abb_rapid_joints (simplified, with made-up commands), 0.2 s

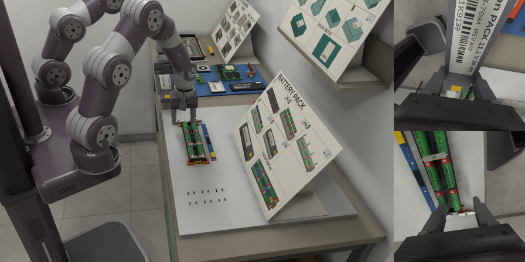R joints -17 27 13 108 7 29 -54, 427 -62 73, 3 7 -100, -91 42 0, 59. L joints 2 31 22 82 22 56 -132, 472 133 87, -15 -31 -94, 90 -43 0, 59. Torso joints 683. Base. Camera -114 -884 781, 47 64 -61, 82 -57 4
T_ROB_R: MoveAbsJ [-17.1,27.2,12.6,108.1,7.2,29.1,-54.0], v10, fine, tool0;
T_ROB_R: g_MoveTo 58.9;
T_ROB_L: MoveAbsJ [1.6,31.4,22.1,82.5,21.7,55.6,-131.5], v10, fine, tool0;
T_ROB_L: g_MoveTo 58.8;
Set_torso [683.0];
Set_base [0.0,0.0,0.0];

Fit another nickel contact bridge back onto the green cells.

T_ROB_R: MoveAbsJ [-22.3,31.6,11.8,102.4,10.0,29.3,-51.1], v300, fine, tool0;
T_ROB_L: g_MoveTo 48.8;
